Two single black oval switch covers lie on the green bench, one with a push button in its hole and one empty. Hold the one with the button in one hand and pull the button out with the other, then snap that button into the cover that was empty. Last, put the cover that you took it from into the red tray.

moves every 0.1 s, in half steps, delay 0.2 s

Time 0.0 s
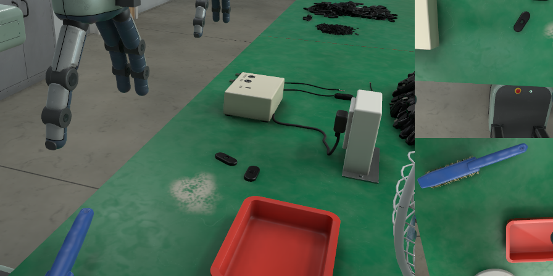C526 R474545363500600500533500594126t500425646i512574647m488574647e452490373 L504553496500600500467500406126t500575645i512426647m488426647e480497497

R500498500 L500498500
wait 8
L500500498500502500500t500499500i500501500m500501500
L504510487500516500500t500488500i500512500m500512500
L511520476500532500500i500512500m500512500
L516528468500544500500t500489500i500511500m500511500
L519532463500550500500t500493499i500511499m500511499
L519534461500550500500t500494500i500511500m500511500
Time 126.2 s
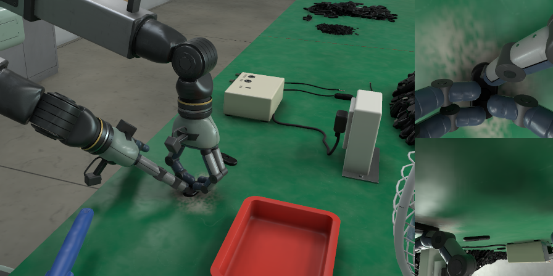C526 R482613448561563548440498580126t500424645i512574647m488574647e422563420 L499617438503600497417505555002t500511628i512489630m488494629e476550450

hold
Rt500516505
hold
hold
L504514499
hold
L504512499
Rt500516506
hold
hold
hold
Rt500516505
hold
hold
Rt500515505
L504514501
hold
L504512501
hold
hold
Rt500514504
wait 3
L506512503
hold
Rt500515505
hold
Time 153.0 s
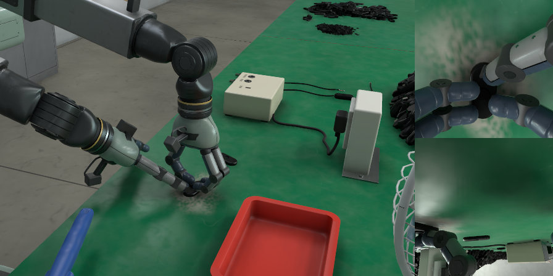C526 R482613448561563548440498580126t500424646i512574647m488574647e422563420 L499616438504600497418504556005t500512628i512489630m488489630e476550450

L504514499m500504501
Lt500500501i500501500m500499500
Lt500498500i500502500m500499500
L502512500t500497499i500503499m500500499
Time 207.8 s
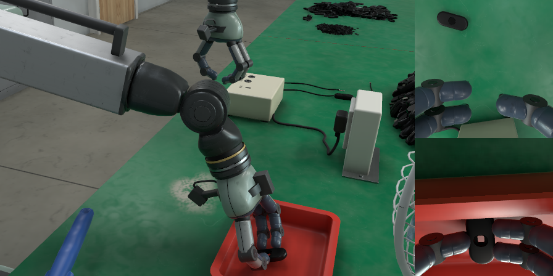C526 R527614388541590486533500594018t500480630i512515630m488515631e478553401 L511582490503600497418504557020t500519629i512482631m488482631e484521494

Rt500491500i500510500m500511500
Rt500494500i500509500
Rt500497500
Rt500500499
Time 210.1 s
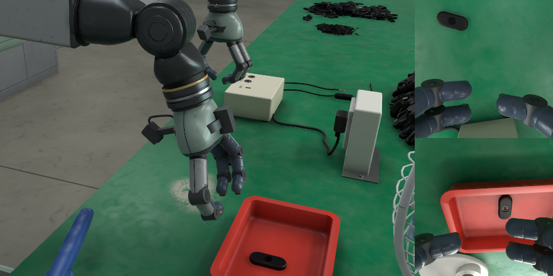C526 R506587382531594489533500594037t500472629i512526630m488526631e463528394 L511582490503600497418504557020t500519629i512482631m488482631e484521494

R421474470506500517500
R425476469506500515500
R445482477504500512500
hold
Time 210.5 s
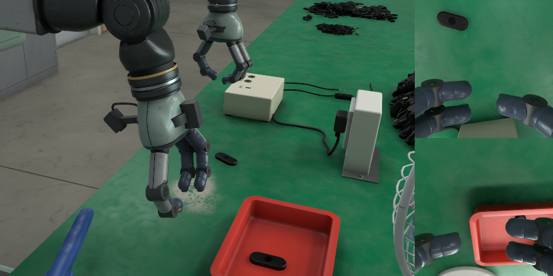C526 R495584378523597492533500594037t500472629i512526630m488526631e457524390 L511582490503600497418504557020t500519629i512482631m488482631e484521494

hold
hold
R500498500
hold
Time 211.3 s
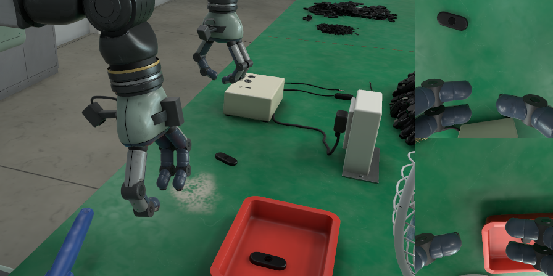C526 R489582376520598493533500594037t500472629i512526630m488526631e453522387 L511582490503600497418504557020t500519629i512482631m488482631e484521494

hold
hold
hold
hold
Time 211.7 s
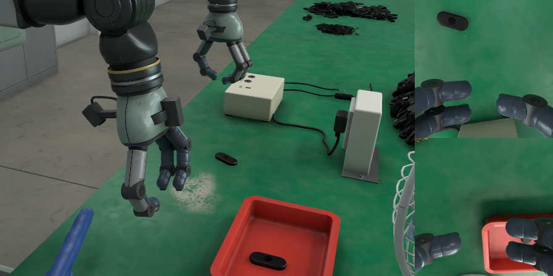C526 R489582376520598493533500594037t500472629i512526630m488526631e453522387 L511582490503600497418504557020t500519629i512482631m488482631e484521494

done
